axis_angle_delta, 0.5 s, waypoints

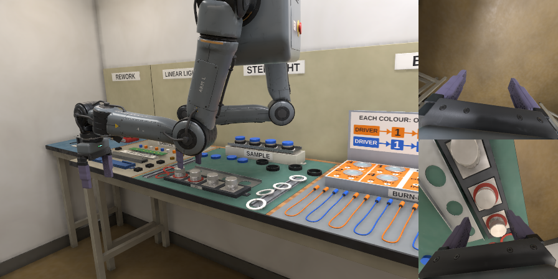R 358 -185 75, 4 0 -100, 51 86 2, 80. L 499 199 132, 0 0 -100, 0 100 0, 94. Base. Camera -195 994 450, 36 -91 -21, -93 -35 -6

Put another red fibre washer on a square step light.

right position: 13.6 -9.1 -0.8; rotation: -0.17 -0.65 -0.74 16.0
left position: 0.1 0.0 0.0
base: 0.0 0.0 0.0
